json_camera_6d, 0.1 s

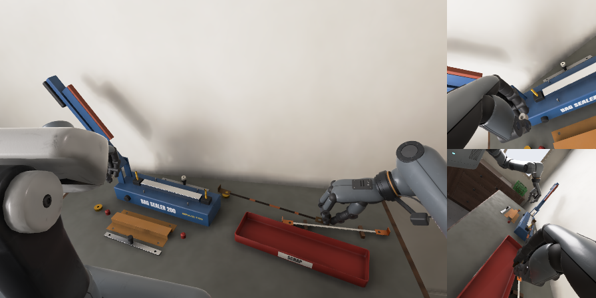R 261 169 670, -19 76 62, -92 -36 15, 0, tips 17 42 123, 24 56 124, 6 53 124, -14 43 57. L -334 79 825, 3 82 57, -16 57 -81, 8, tips 17 -34 123, 25 -59 125, 6 -59 124, -13 -41 61. Camera 673, -2 -84 -55
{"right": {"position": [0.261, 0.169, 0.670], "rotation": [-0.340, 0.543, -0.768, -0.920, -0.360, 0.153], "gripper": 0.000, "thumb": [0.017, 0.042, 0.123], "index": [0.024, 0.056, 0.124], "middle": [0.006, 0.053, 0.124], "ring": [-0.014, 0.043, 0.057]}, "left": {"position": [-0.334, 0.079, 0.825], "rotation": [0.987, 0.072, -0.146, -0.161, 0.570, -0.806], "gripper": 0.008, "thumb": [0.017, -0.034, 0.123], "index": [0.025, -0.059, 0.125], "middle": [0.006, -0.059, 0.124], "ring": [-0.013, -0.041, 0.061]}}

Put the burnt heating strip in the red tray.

{"right": {"position": [0.306, 0.191, 0.657], "rotation": [-0.339, 0.545, -0.767, -0.924, -0.346, 0.163], "gripper": 0.000, "thumb": [0.018, 0.059, 0.116], "index": [0.023, 0.048, 0.121], "middle": [0.006, 0.043, 0.120], "ring": [-0.014, 0.043, 0.057]}, "left": {"position": [-0.334, 0.079, 0.825], "rotation": [0.987, 0.073, -0.145, -0.160, 0.570, -0.806], "gripper": 0.000, "thumb": [0.017, -0.038, 0.122], "index": [0.025, -0.058, 0.125], "middle": [0.006, -0.057, 0.124], "ring": [-0.013, -0.041, 0.060]}}
